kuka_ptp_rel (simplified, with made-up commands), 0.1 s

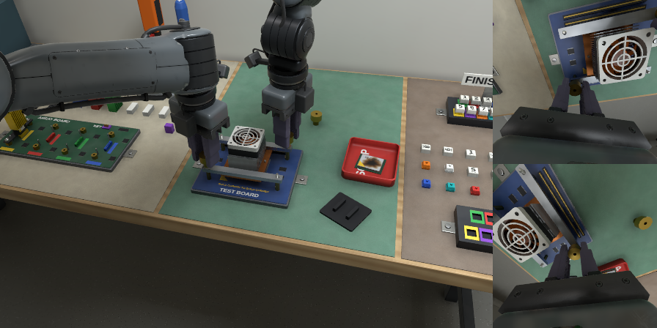R joints 63 10 -127 83 -46 -22 -86, 321 -66 70, 0 0 -100, 93 -36 0, 23. L joints -22 -7 -31 93 54 -69 134, 233 69 70, 0 0 -100, -36 -93 0, 23. Torso joints 775. Base. Camera -335 -205 608, 70 24 -67, 28 -96 -6

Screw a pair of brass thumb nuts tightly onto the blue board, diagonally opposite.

R: PTP_REL {A1 -1.05, A2 0.76, A3 1.71, A4 -0.03, A5 -0.93, A6 -1.27, A7 4.62}
R: GRIP(0.0)
L: PTP_REL {A1 0.40, A2 1.61, A3 -1.34, A4 0.22, A5 -1.30, A6 -1.05, A7 -2.76}
L: GRIP(0.0)
